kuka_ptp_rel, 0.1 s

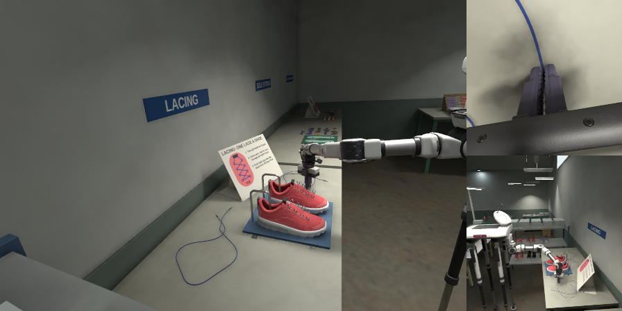R joints -12 87 105 73 89 75 -125, 795 -246 12, 0 0 -100, -90 44 0, 5. Torso joints 676. Base. Camera 659 1025 639, 40 -86 -32, -92 -39 -9

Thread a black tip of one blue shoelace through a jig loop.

PTP_REL {A1 -0.06, A2 0.00, A3 0.01, A4 0.05, A5 0.02, A6 -0.01, A7 0.00}
GRIP(0.2)
